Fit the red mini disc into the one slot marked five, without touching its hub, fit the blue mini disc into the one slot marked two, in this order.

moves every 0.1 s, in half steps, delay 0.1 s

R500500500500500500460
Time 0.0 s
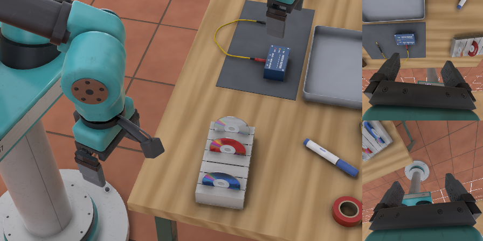C549 R463685391500600500451500413094 L548697489500600500451500413094

R506504506500498500460
R516508514500498500460
R531516526500496500460
R546524539500492500460
R557530550500490500460
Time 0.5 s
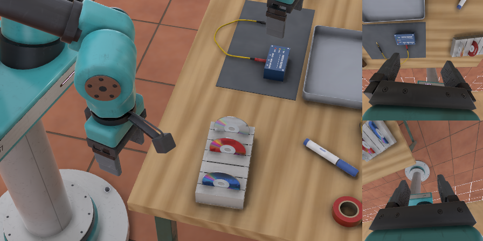C549 R469688395500600500454500411058 L548697489500600500451500413094

R565532555500490500463
R568536560500490500500
R568538560500490500500
R568538560500488500500
R569540558501488498500
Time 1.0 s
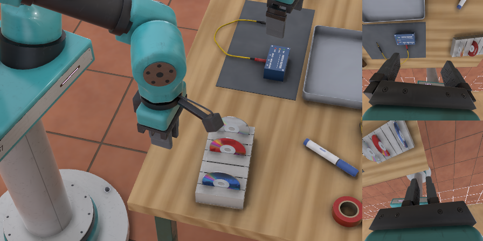C549 R489698413500600500464499407016 L548697489500600500451500413094

R565542555501488498500
R567546557500488500500
R565548557500490500500
R560550553501490498500
R554552546501490498500
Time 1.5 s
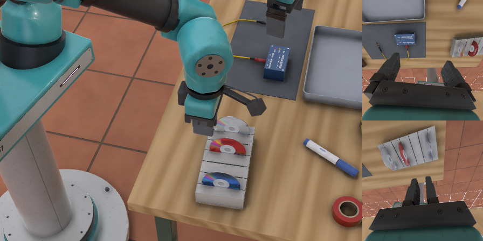C549 R505709427500600500473500404016 L548697489500600500451500413094

R544552539500490500500
R534550529
R523544519500496500500
R513536511
R504524506501500498500
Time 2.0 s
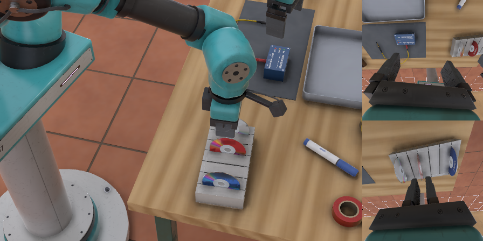C549 R514723435499600500480500402016 L548697489500600500451500413094

R502514501
R500506500
hold
hold
R500502500
R502512501
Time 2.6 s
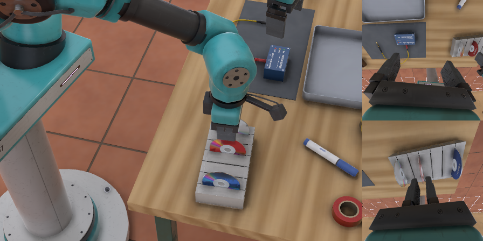C549 R515725436500600500480500402016 L548697489500600500451500413094

R501522503
R501528503
R500530500
R500528500
R500520500
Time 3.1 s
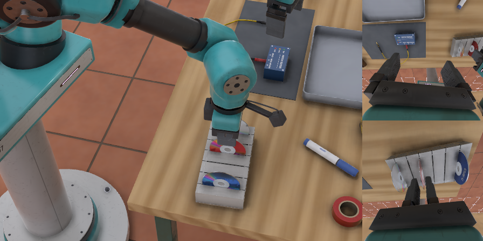C549 R515731436500600500480500402016 L548697489500600500451500413094

R502508501501500498500
hold
hold
hold
R500500500500500500483
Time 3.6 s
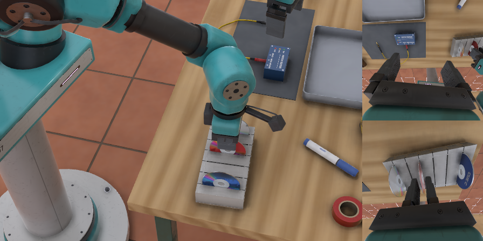C549 R515734436501600500480500402016 L548697489500600500451500413094

hold
hold
hold
R500494500
R500482500
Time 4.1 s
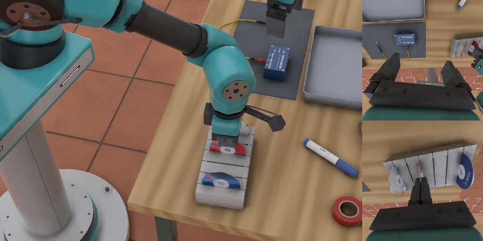C549 R515734436501600500480500402001 L548697489500600500451500413094

R500470500
R500464500
R500462500
R498460499
R497462490
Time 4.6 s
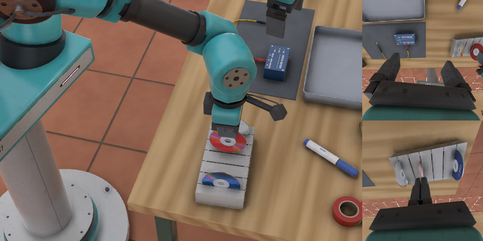C549 R515725436501600500480500402001 L548697489500600500451500413094

R497472473
R494482458
R491496448
R491508448
R493518459
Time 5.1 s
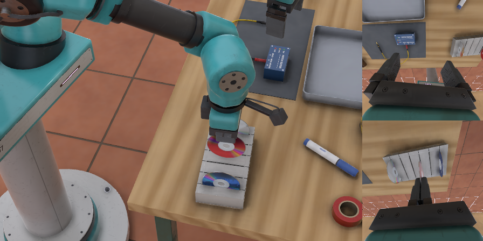C549 R513720426501600500480501402001 L548697489500600500451500413094

R497522473
R498522487
R499514497
R500506500
hold
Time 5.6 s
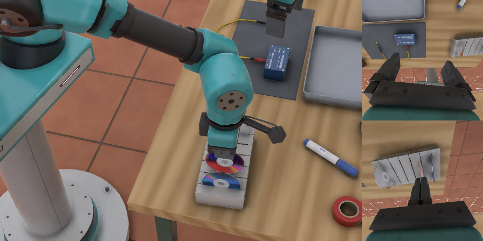C549 R513724421501600500480500402001 L548697489500600500451500413094

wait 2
R499502502
R497506501
R496510501
R497512501
R500510500
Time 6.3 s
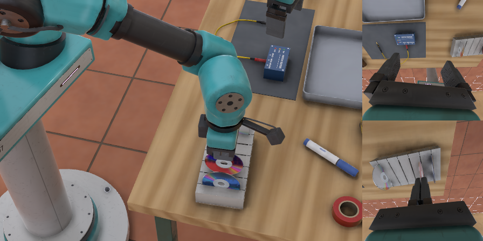C549 R512726421501600500480500402001 L548697489500600500451500413094

R500510500
R500512500
R500510500
R500510500
R500512500
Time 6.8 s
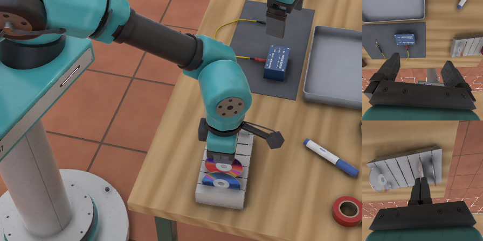C549 R512729421501600500480500402001 L548697489500600500451500413094

R500512500
R500510500
R500510500
R500512500
R500512500
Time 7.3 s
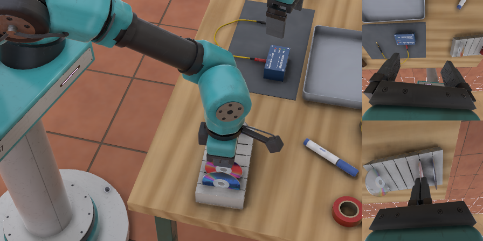C549 R512732421501600500480500402001 L548697489500600500451500413094

R500510500
R500508500
hold
hold
R500502500500500500516
hold
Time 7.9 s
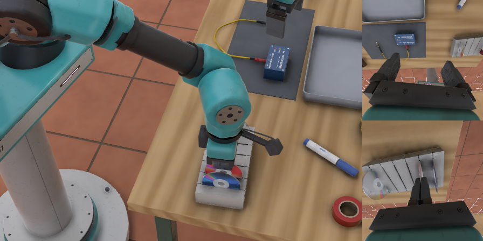C549 R512734421501600500480500402001 L548697489500600500451500413094

hold
hold
hold
hold
R500494500
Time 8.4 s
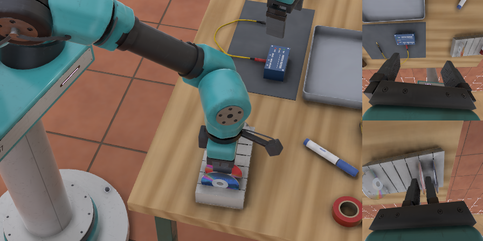C549 R512734421501600500480500402016 L548697489500600500451500413094

R500484500
R500476500
R500472500
R499470497
R500472489
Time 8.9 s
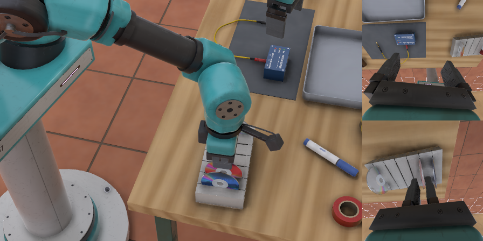C549 R512729421501600500480500402016 L548697489500600500451500413094

R498480480
R495490473
R494496470
R496500475
R498500487
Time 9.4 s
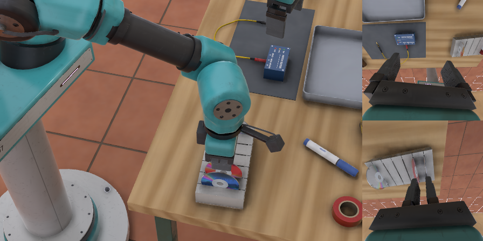C549 R511725416501600500480500402016 L548697489500600500451500413094

hold
hold
hold
R500514500
R499526502
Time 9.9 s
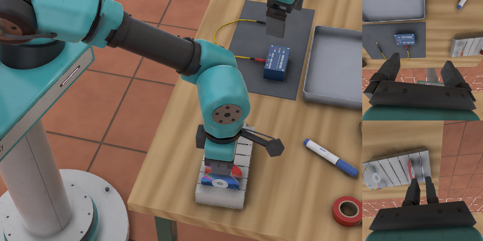C549 R511725414501600500480500402016 L548697489500600500451500413094

R497532501
R498532499
R500528500
R500518500
R500510500
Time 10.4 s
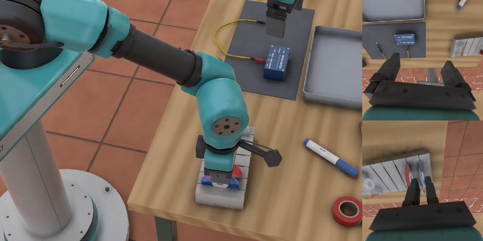C549 R511733414501600500479500402016 L548697489500600500451500413094

hold
hold
hold
R500500500499500502483
hold
R500500500500500500500
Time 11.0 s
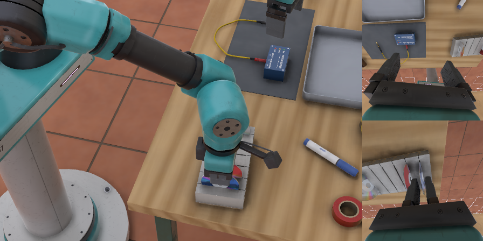C549 R511734414500600500479500402016 L548697489500600500451500413094

hold
hold
hold
hold
hold
R500492500
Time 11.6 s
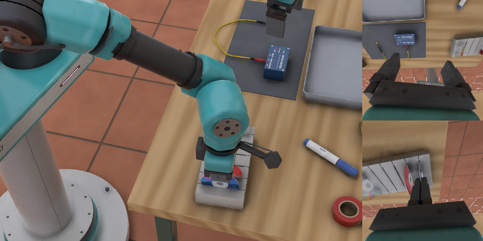C549 R511734414500600500479500402001 L548697489500600500451500413094

R500480500
R502468501
R500462500
R500458500
R500456500
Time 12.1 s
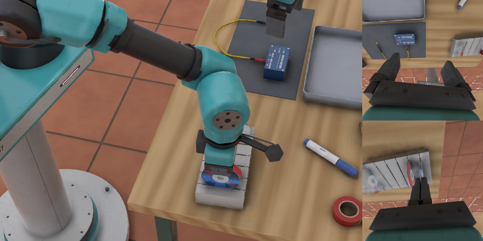C549 R511728414500600500480500402001 L548697489500600500451500413094

R500452500
R500444500
R501440503
R503440510
R506452525
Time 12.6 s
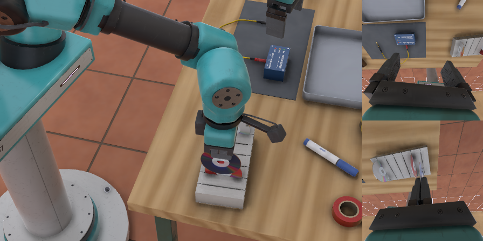C549 R511714414500600500480500402001 L548697489500600500451500413094

R509476546
R516494563
R518500576
R519504585
R520510588
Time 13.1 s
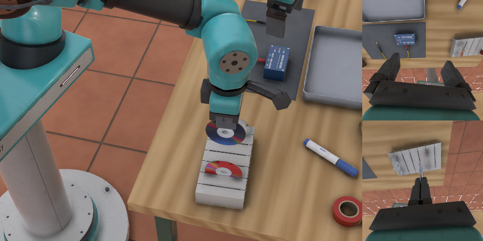C549 R514707428500600500480500402001 L548697489500600500451500413094

R517530572
R508554539
R502566513
R501558503
R500544500
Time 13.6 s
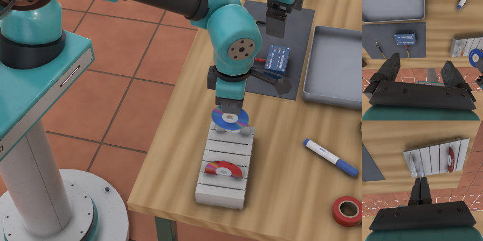C549 R517719443500600500479500402001 L548697489500600500451500413094

R500530500
R500516500
hold
hold
hold
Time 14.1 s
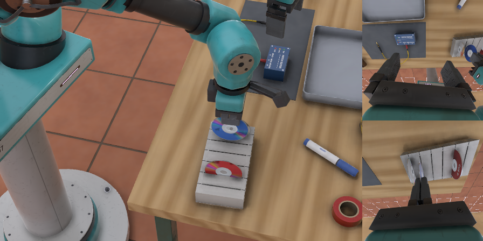C549 R517725443500600500479500402001 L548697489500600500451500413094

R500502500
R500508500
R500510500
R500510500
R500512500
R500512500
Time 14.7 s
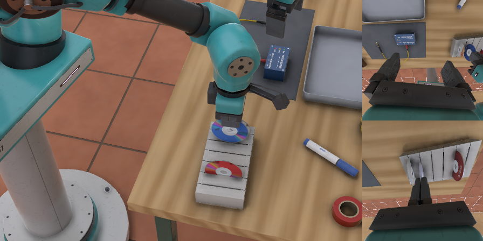C549 R517727443500600500479500402001 L548697489500600500451500413094

R500510500
R500510500
R500510500
R500510500
R500510500
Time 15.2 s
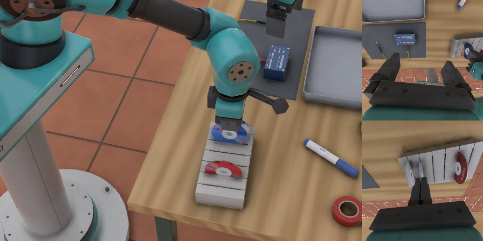C549 R517730443500600500480500402001 L548697489500600500451500413094

R500510500
R500510500
R500512500
R500512500
R500510500
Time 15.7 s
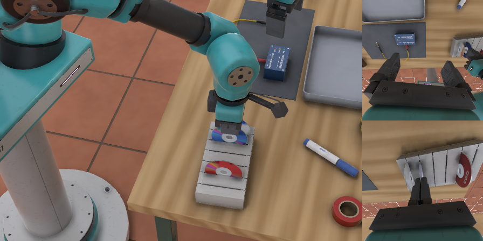C549 R517733443500600500479500402001 L548697489500600500451500413094

R500508500
hold
hold
R500502500500500500516
hold
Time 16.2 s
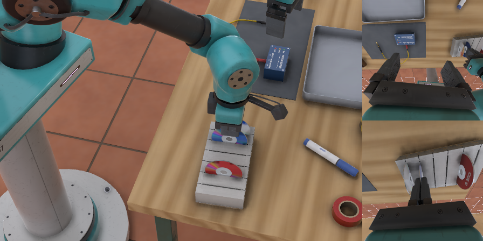C549 R517734443500600500479500402001 L548697489500600500451500413094

hold
hold
R500498500
R500488500
R500474500
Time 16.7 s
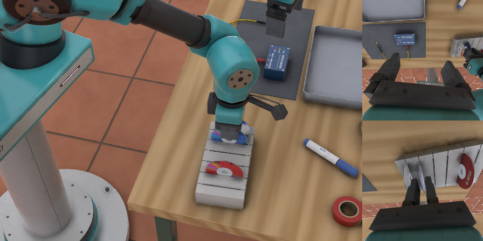C549 R517734443500600500479500402016 L548697489500600500451500413094

R500462500
R498452499
R492440504
R482434509
R474438514
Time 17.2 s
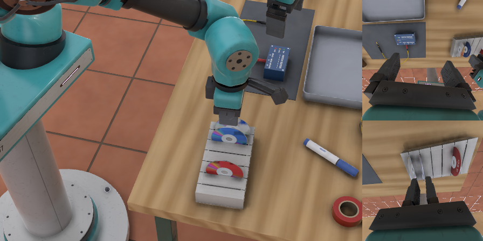C549 R516721444501600500479500402016 L548697489500600500451500413094

R469448515
R469458515
R473470512
R480480508
R488486504
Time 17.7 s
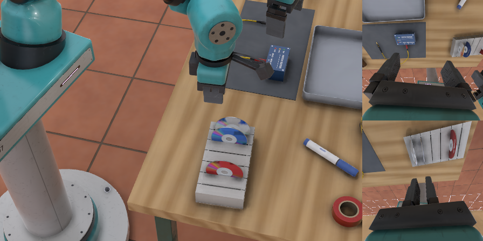C549 R508709447501600500480500402016 L548697489500600500451500413094

R495494502
hold
hold
hold
hold
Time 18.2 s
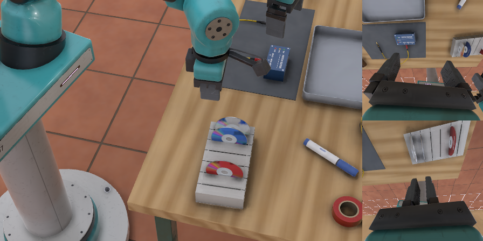C549 R507708448500600500479500402016 L548697489500600500451500413094

hold
hold
hold
hold
hold
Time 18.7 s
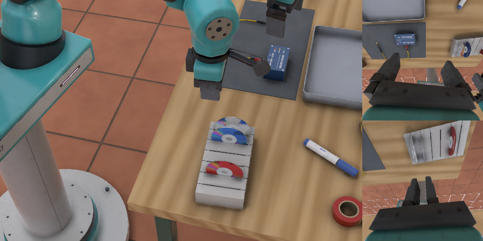C549 R507708448500600500479500402016 L548697489500600500451500413094

done
